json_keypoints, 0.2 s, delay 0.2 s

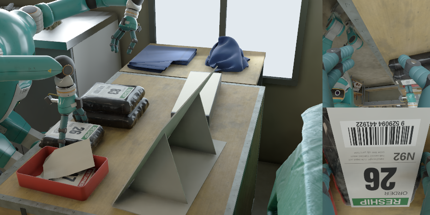R 422 -374 39, 1 0 -100, 22 98 0, 126, tips 0 -79 143, 12 75 146, -12 75 146. L 513 178 140, -26 -44 -86, 80 -60 7, 69, tips 0 44 145, 12 -42 147, -12 -43 146. Base. Camera 794 -1515 713, -6 89 -45, 100 5 -3
{"right": {"points": [420.7, -373.6, 158.8, 406.2, -445.4, 38.9, 438.1, -302.8, 38.7], "thumb": [0.0, -79.4, 143.3], "index": [11.5, 74.6, 145.9], "middle": [-11.5, 75.0, 145.8]}, "left": {"points": [543.5, 231.4, 243.4, 548.5, 151.7, 143.3, 477.1, 205.1, 137.1], "thumb": [0.0, 43.8, 145.4], "index": [11.5, -42.5, 146.6], "middle": [-11.5, -42.9, 146.3]}, "base": [0.0, 0.0, 0.000]}

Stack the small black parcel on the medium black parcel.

{"right": {"points": [420.7, -373.6, 177.3, 406.6, -443.5, 57.4, 437.7, -304.8, 57.1], "thumb": [0.0, -52.4, 151.3], "index": [11.5, 54.6, 151.9], "middle": [-11.5, 53.9, 151.9]}, "left": {"points": [543.4, 231.6, 243.2, 548.5, 151.8, 143.2, 476.9, 205.3, 136.9], "thumb": [0.0, 43.0, 145.0], "index": [11.5, -42.8, 146.6], "middle": [-11.5, -43.1, 146.3]}, "base": [0.0, -0.1, 0.000]}
